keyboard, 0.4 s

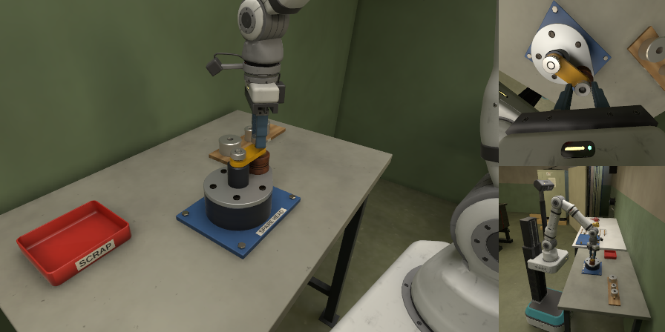R 24 273 570, 0 100 1, -15 -1 99, 36. Base. Camera 432, 1 52 86, 100 -2 0

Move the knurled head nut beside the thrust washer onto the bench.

> w1 e46 j1
